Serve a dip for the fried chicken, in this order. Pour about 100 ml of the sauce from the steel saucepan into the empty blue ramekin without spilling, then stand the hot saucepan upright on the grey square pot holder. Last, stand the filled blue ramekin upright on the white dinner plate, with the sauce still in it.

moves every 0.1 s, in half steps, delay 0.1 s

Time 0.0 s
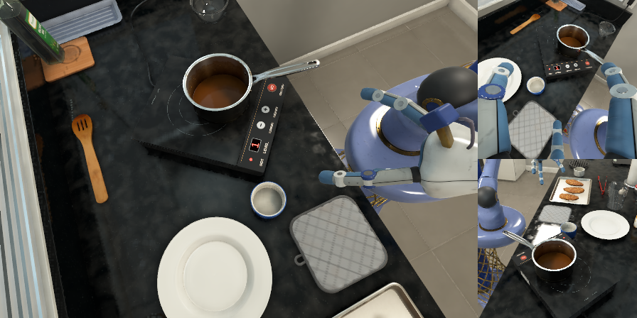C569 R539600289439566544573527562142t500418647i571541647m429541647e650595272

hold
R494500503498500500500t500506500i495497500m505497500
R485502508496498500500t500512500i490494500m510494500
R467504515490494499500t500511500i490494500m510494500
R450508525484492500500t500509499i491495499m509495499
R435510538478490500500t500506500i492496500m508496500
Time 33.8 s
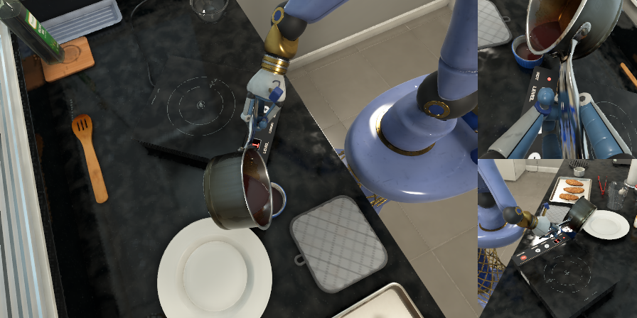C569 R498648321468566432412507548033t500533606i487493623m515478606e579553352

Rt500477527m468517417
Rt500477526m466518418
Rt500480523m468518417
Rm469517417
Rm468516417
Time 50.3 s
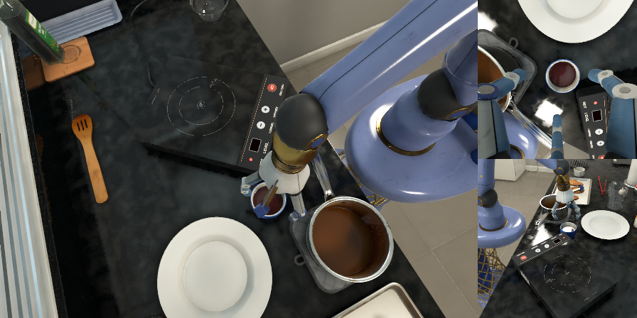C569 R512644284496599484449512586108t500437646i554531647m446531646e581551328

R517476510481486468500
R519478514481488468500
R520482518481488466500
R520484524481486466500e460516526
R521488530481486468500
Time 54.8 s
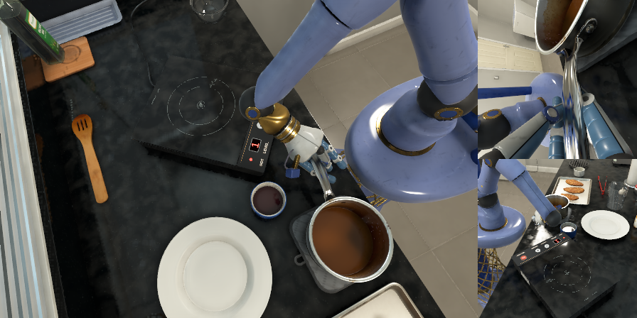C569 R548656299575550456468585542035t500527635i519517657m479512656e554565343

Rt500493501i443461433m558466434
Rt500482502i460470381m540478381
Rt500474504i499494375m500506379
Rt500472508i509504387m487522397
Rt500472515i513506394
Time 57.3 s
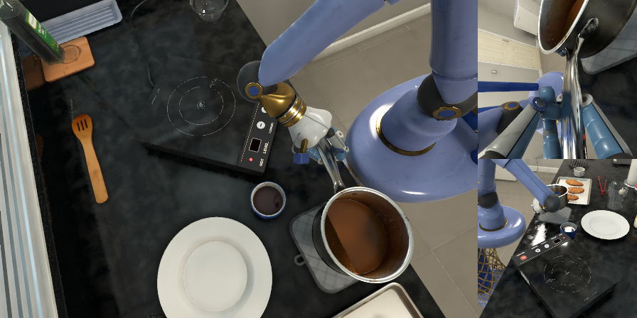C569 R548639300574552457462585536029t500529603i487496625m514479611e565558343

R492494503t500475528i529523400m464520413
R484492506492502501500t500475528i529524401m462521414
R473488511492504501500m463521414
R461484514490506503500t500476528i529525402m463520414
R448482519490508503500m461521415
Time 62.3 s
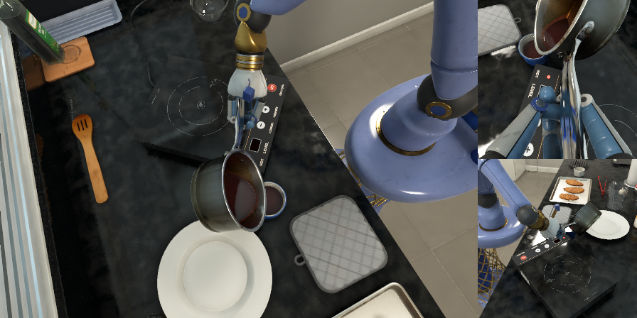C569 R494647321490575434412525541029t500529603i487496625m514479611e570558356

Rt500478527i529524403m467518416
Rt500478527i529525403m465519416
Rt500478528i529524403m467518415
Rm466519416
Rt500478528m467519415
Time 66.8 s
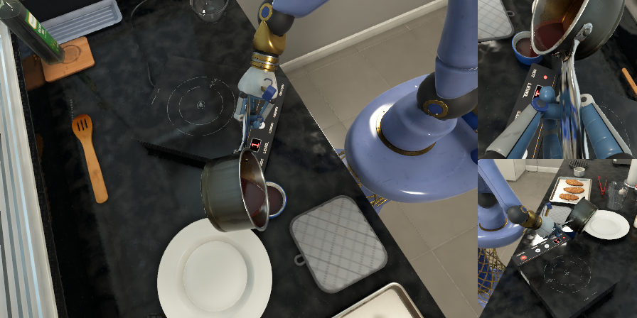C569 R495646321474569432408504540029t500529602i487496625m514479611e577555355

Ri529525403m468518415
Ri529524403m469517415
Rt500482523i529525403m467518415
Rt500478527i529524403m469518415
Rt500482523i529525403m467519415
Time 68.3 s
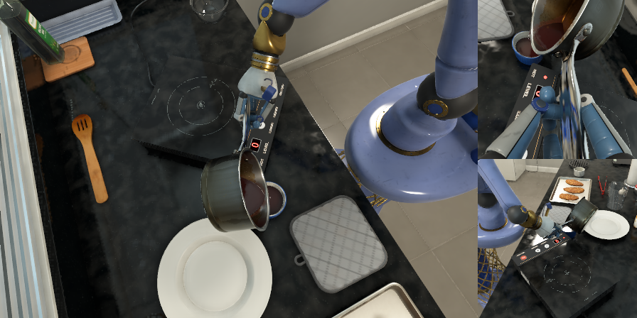C569 R495646321474569432408504540029t500529602i487496625m514479611e577555355

R502496500492500505500m467519415
R504494500493500509500t500481525m469519415
R504494502491500509500t500482523m469517415
R504494502491498507500t500478526m467519415
Rt500481524m468519415
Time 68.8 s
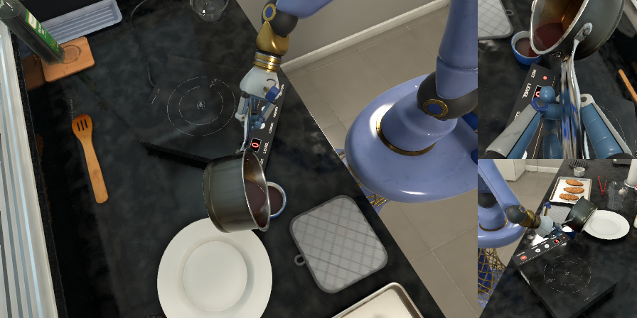C569 R496646321471568432408501540029t500529603i487496625m514479611e578554355

R502496502492500503500t500482525i529525403m469517415
R500496502t500482524i529524403m467519415
Ri529525403m469518415
Rt500482524i529524403m468517415
Rm466518416
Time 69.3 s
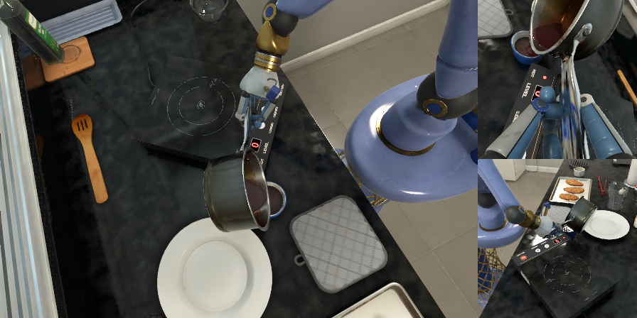C569 R495646321471567432408500540029t500529602i487496625m514479611e578554355

Rm468517415
Rm466519416
Rm468519415
Rm468517415
Rm466518416
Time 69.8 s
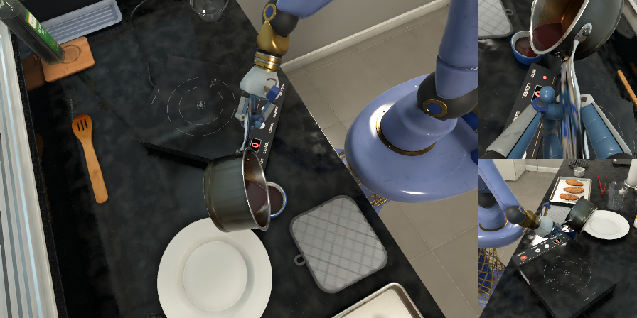C569 R495646321471567432408500540029t500529602i487496625m514479611e578554355

Rm468518415
Rt500482525m468517415
Rt500482524m466518416
Rt500481526m469517415
Rt500478526i529525403m467519415
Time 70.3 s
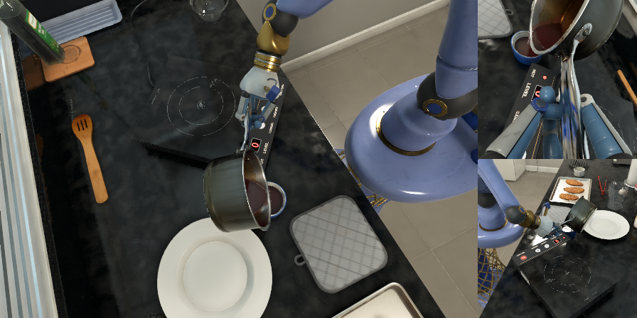C569 R495646321471567432408500540029t500529603i487496625m514479611e578554355

R500496500492500499500t500480524i529524403m468519415
R498494500491500495500t500481523i529525403m468518415
R496494500493500493500t500478527i529524403m466519416
R494494501493500489500t500483524i529525403m468519415
R492494499492502485500i529524403m468517415
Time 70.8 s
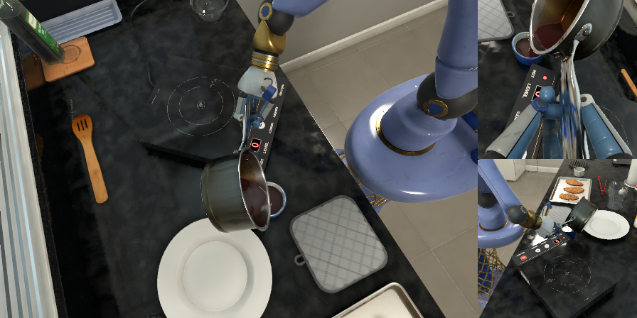C569 R495646321474569432408505540029t500528601i487496625m514479611e577555355

R488492499492502481500m466518416
R486490499492502477500m468518415
R484488498491500475500m469517415
R482486498493500473500m467518416
R480482498495500472500m469517415
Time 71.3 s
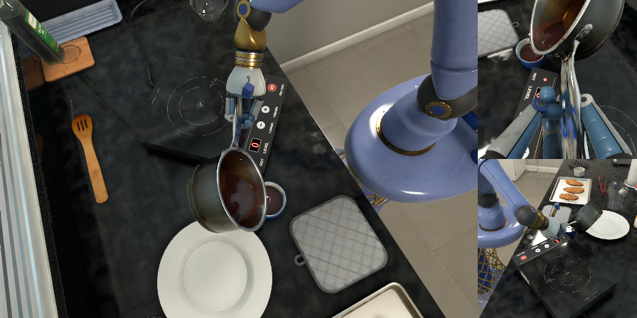C569 R492644321489572432412525541029t500529602i487496625m514479611e570558356

R478482498495502472500m467519415
R478480498495502470500t500482524m468519415
R478480498495500470500m469517415
R480480498495500470500m467518415
R484478500497502470500t500482524m468518415
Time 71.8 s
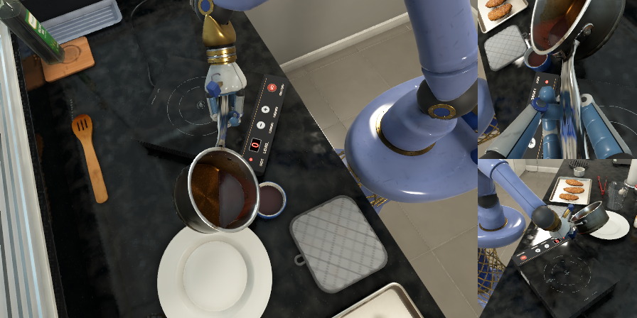C569 R486640320510574434424548543029t500529602i487496625m514479611e558565356

R488476501495504470500t500479527m469517415
R492476503495504468500t500482524m467518415
R498476504495504468500m469517415
R506476499495504470500t500482523m467519415
R518476496493504475500t500478527m468518415
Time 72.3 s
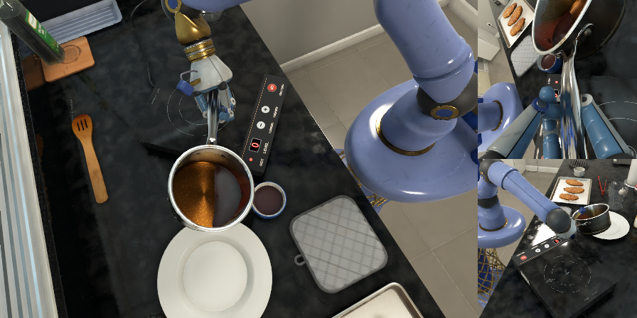C569 R485635321529570435443568547029t500529602i487496625m514479611e547574355

R531480493494502477500m468517415
R547484487494498478500t500478527m466518416
R562488480494494482500m467518415e520480504
R574490473493490487500m465519416
R582492472493488489500m466519415
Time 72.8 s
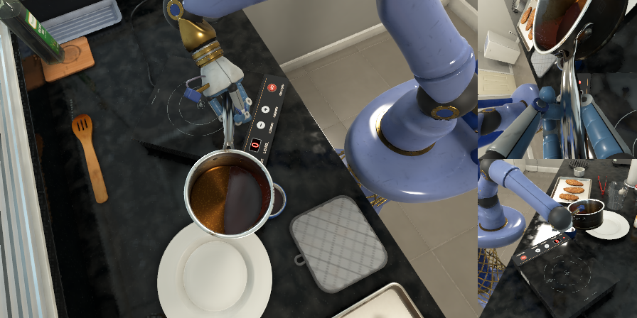C569 R497632317544563436458577548029t500529602i487496625m514479611e548573354

R585494470495488488500m466518415
R587496469495488490500m463519416
R589496469495488490500i529524403m465519416
R587496469493488489500t500478526m464519416
R581498470493488489500t500478527m465519416
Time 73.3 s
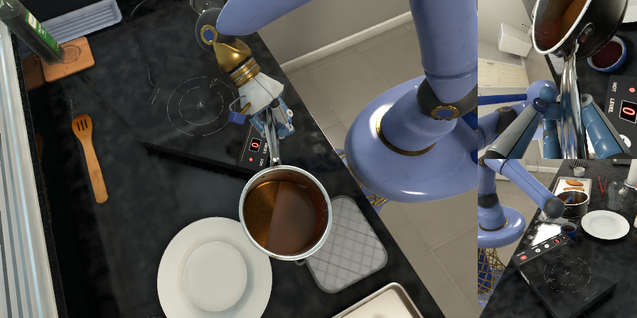C569 R520631308556559442463581545029t500529602i487496625m514479611e558563349

R574504473493488491500t500478526m466518416
R566512477493490495500m464519417
R554522481494492497500t500478526i529524403m466519416
R545530486494494497500t500481524m466518416
R535536489m464519417
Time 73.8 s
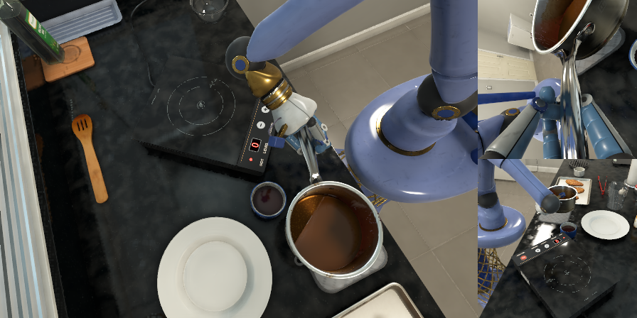C569 R538636301565554447465583543029t500529603i487496625m514479611e565558345

R529538491t500481525m466519416
R525538493492498501500t500481525m466517416
R522536494t500481525m466519416
R518530494494498501500t500481524m466518416
R514522497m463519417
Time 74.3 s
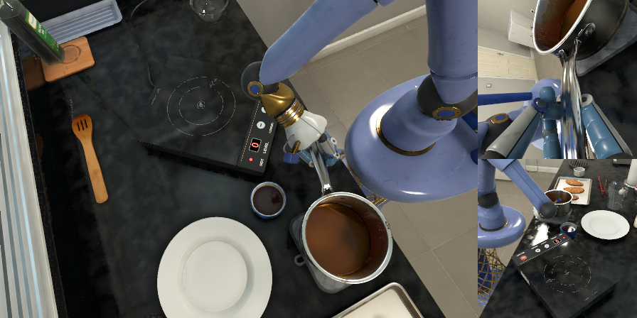C569 R545647299567554448465584542029t500529601i487496625m514479611e563559344

R510514499m464519416
R506506499m465518416
Rt500481525m462519417
Rm465518416
R500496502m463519417
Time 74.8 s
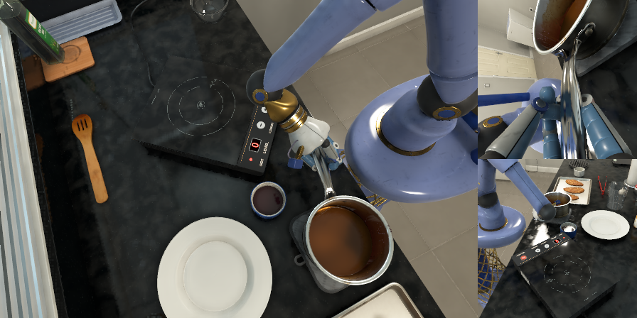C569 R547650298567554449465583543029t500529601i487496625m514479611e562560344

Rm464519416
R500498502490498501500t500480525m465518416
R500502500m463519417
R500508500490496499500t500480525m465519416
R502514500488494497500t500481524m465518416
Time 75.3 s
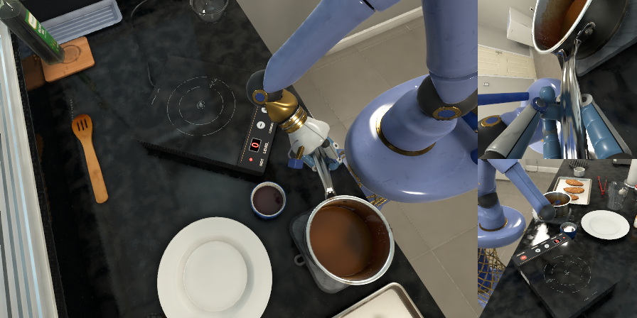C569 R547651298567554449464584541029t500529602i487496625m514479611e562560344

R502518502488494497500t500478526m464519417
R502518502490496499500t500478528m466518416
R502514502t500479528m464519416e485514515
R500510500496500500500m466519416
R498506502500500502500t500479527m466518416
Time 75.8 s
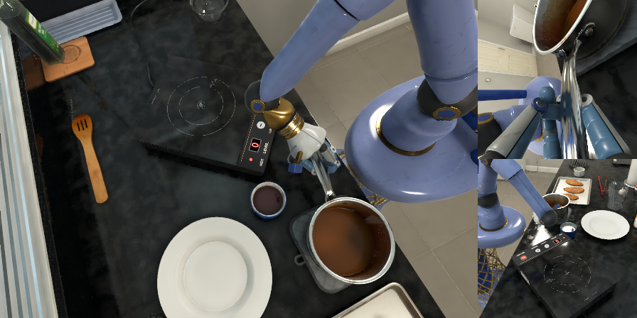C569 R548656298570551450464585538028t500528600i487496625m514479611e557564346

R500504500502500504500m464519416
R500504500502500502500m466519416
R500502500502500502500m467517416
R498502500t500479528m465519416
Rm467518416
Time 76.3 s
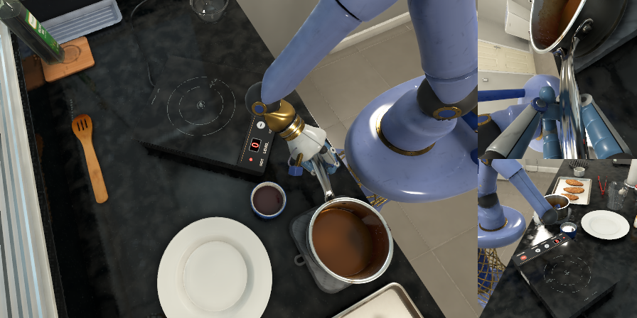C569 R548657298569555453462583542029t500528601i487496625m514479611e557563345

Rm465519416
Rt500478528m467519416
R500500498500502500500t500478527m467518416
Rm465519416
Rt500482525m467519416
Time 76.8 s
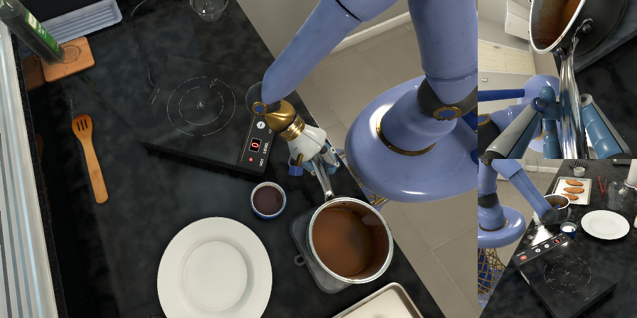C569 R548657298569555453462583542029t500529602i487496625m514479611e557563345

Rt500486521i514504405m498513420
Rt500465535i490490426m517501439
Rt500439543i488488468m517497482
Rt500409543i514500516m492509528
Rt500403542i564527537m443538545
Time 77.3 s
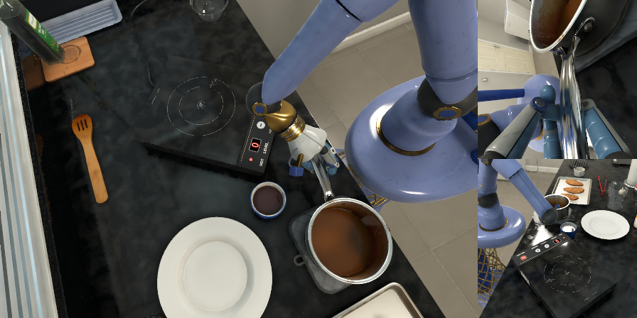C569 R548658298569555453462582542032t500528603i483502622m514477615e557563345

Rt500404534i578539525m423553531
Rt500422511i568542502m433554507
Rt500471496m451539487
Rt500488499i518508493m466529482
Rt500494501m477520483
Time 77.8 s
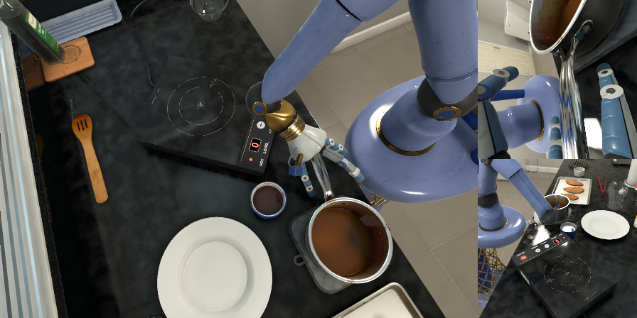C569 R548657298568555453462583542141t500425642i570540649m428538648e557563345

Rt500497502m488513488
R498498502t500498502m497507493
R496494504m501503496
R491488507t500499501m505499498
R487480509t500499501i499500500m507495503
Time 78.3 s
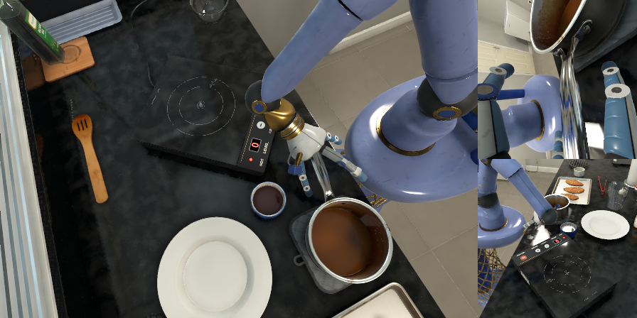C569 R547657299568555453462583542142t500420645i572541647m416553636e558563345

R481470512t500499501m511490510
R477460514m510490511
R474450517m508492508
R472440517t500499501i500500499
R471438511502502502500t500505501i495498499m507495501
